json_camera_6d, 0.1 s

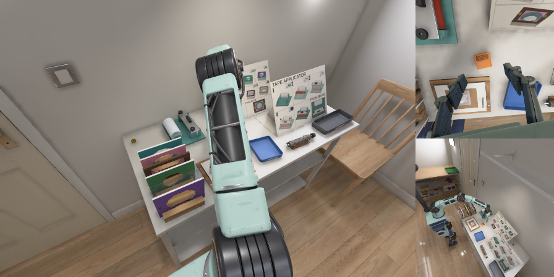R 85 -105 945, 5 70 72, 75 -50 43, 82. Base. Head -29 46. Camera 766, 0 -70 -72
{"arm": {"position": [0.085, -0.105, 0.945], "rotation": [-0.660, -0.516, 0.546, 0.750, -0.499, 0.434], "gripper": 0.082}, "base": [0.000, 0.000, 0.000], "head": [-0.500, 0.799]}

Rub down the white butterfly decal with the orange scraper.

{"arm": {"position": [0.089, -0.070, 0.989], "rotation": [-0.627, -0.554, 0.547, 0.778, -0.467, 0.420], "gripper": 0.082}, "base": [0.000, 0.000, 0.000], "head": [-0.500, 0.799]}
